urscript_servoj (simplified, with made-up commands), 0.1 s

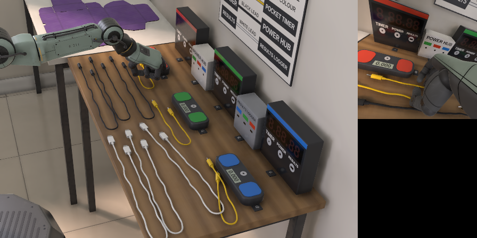R joints -22 8 87 3 -55 23, 604 258 800, -2 29 -96, 100 7 0, 7, tips 22 38 128, 24 75 130, 8 53 89, -14 48 80. Torso joints 701. Base. Camera 594 -1293 1702, 7 82 -57, 100 -5 4
servoj([-0.3825, 0.1431, 1.5218, 0.0447, -0.9629, 0.4059])
rq_move(241)
set_thumb([0.022, 0.038, 0.128])
set_index([0.024, 0.075, 0.130])
set_middle([0.008, 0.053, 0.089])
set_ring([-0.014, 0.048, 0.080])
set_torso([0.701])
set_base([0.000, 0.000, 0.0000])

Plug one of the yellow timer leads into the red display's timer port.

servoj([-0.3909, 0.1756, 1.4301, 0.0474, -0.9015, 0.3996])
set_middle([0.008, 0.053, 0.090])
